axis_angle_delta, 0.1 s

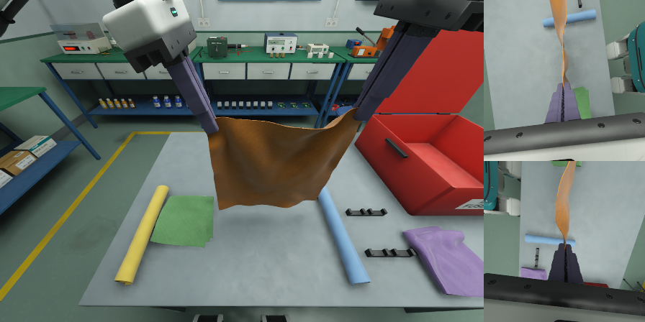R 410 -208 1167, 4 4 -100, 100 0 4, 2. L 409 58 1142, 2 -29 -96, -100 0 -2, 2. Base. Head 0 45. Camera 151 0 1304, 71 0 -71, 0 -100 0

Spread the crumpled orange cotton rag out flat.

right position: -1.1 -0.2 -0.8; rotation: 0.55 0.84 -0.04 1.8; gripper: 0.0
left position: -1.0 0.1 0.4; rotation: 0.91 0.40 -0.08 2.7; gripper: 0.3
base: 0.0 0.0 0.0
